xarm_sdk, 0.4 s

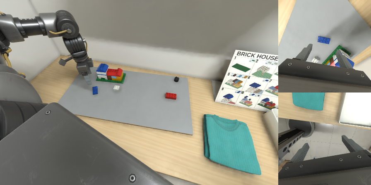R 313 -410 284, 0 0 -100, 61 -79 0, 110. L 390 548 129, 0 1 -100, 69 72 0, 79. Base. Head 32 51. Camera 114 39 611, 53 33 -78, 53 -85 0
right.set_servo_cartesian([312.9, -409.6, 283.9, -180.0, 0.1, 37.6])
right.set_gripper_position(848)
left.set_servo_cartesian([390.1, 547.8, 128.6, 179.8, -0.4, 136.2])
left.set_gripper_position(614)
base.move(0.0, 0.0, 0.0)
head.move(32.0, 51.1)

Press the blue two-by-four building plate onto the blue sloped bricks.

right.set_servo_cartesian([312.9, -408.8, 284.4, -180.0, 0.1, 37.6])
left.set_servo_cartesian([387.7, 545.4, 71.9, 180.1, 0.0, 136.2])
